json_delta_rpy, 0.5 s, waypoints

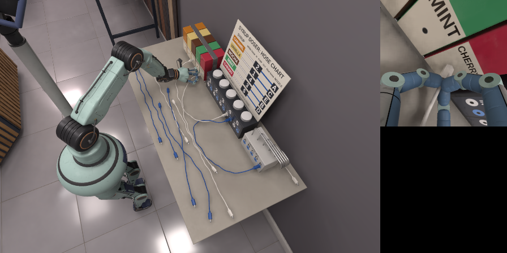R 675 300 51, 91 -1 -42, 20 -87 45, 2, tips 0 -11 133, 4 2 128, -10 6 133. Base. Camera 246 -564 1086, 20 45 -87, 91 -40 -1

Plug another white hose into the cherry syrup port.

{"arm": {"position": {"x": -6.4, "y": -2.0, "z": 10.8}, "rotation": {"roll": -0.4, "pitch": 0.1, "yaw": -0.2}, "grip": 0.21, "thumb": {"thumb_x": 0.0, "thumb_y": -13.0, "thumb_z": -0.3}, "index": {"index_x": 16.2, "index_y": 9.3, "index_z": 4.6}, "middle": {"middle_x": -11.1, "middle_y": 6.0, "middle_z": 0.1}}, "base": {"forward": -0.4, "left": 0.0, "turn_left": 0.0}}
